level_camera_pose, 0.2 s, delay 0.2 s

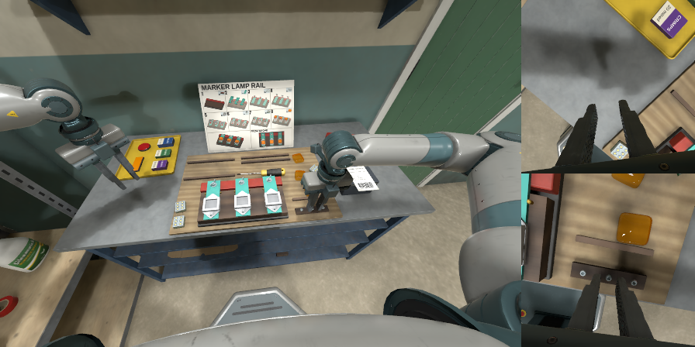R 186 528 307, 0 100 0, 99 0 16, 23. L -416 427 341, 0 100 0, 53 0 85, 33. Base. Camera 575, 0 75 66, 100 0 0
R546632327500600500599500516023 L396607335500600500553500585033 B500500500

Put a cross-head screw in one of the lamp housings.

R546635327500600500599500514023
